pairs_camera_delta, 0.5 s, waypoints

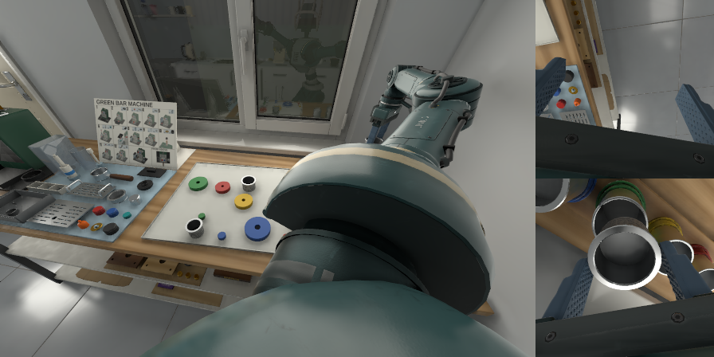R 411 -152 682, 0 77 64, -78 40 -48, 67. L -405 53 193, 0 76 64, -50 56 -66, 110. Base. Head -60 40. Camera 517, 0 -77 -64

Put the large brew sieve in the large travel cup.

R: position x=+6 y=+4 z=+1 rotation rx=+0.1 ry=+0.2 rz=-0.2 grip=-10 | L: position x=+0 y=+0 z=-1 | base forward=+0 left=+0 turn_left=+0.0
